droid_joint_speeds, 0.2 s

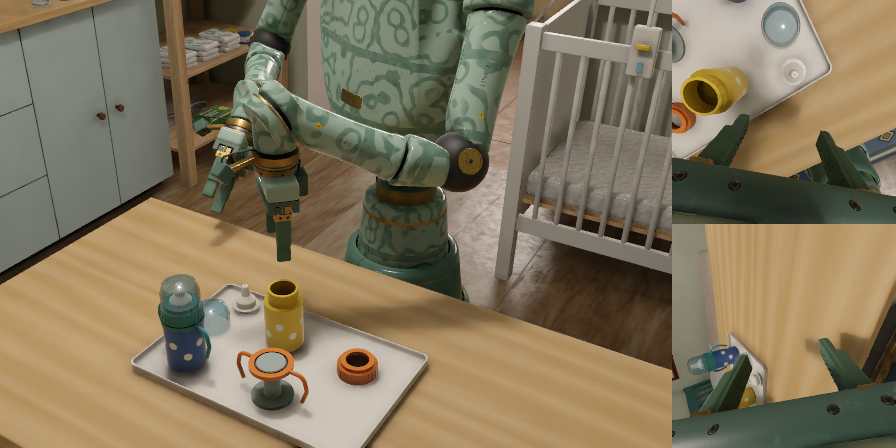R joints 9 29 -51 112 11 -56 -54, 405 -70 76, 67 37 -64, -42 -53 -74, 78. L joints 28 18 -27 101 90 -149 72, 431 191 128, 1 0 -100, -37 -93 0, 78. Torso joints 425. Base. Camera 979 1089 763, -51 -70 -50, -81 59 1

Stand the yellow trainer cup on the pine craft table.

[0.27, -0.10, -0.47, -0.30, -1.09, 0.48, -0.68, 0.29, 0.32, 0.47, -0.22, -0.17, 0.18, 0.47, -0.55, 0.29, 0.001, 0.000, 0.000, 0.00]
